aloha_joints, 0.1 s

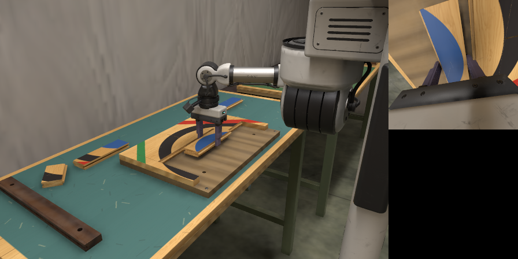R joints 88 84 -92 112 -96 91 115, 630 -236 43, -1 0 -100, 100 0 -1, 59. Torso joints 686. Base. Camera 92 566 488, 55 -74 -39, -81 -59 -3
[1.530, 1.463, -1.603, 1.962, -1.677, 1.585, 2.002, 0.53, 0.686, 0.000, 0.000, 0.000]

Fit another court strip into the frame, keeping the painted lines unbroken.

[1.532, 1.453, -1.620, 1.956, -1.695, 1.572, 1.997, 0.45, 0.686, 0.000, 0.000, 0.000]
